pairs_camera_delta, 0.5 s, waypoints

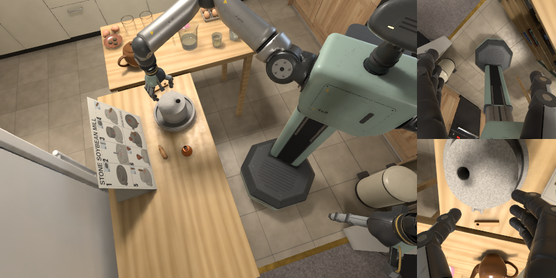R -221 -232 1078, 11 37 92, -83 54 -12, 72, tips 0 -47 145, 23 43 147, 0 42 147, -23 43 147. L 403 240 584, 4 41 91, -88 -42 23, 126, tips 0 76 145, 23 -74 147, 0 -74 147, -23 -74 147. Base. Camera 1065, -4 -41 -91

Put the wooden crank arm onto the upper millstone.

R: position x=-11 y=-44 z=-1 rotation rx=-2.7 ry=-9.2 rz=-18.8 grip=-28 thumb thumb_x=+0 thumb_y=+14 thumb_z=+0 index index_x=+0 index_y=-18 index_z=+0 middle middle_x=+0 middle_y=-15 middle_z=+0 ring ring_x=+0 ring_y=-15 ring_z=+0 | L: position x=+0 y=+0 z=+0 | base forward=+0 left=+0 turn_left=+0.0
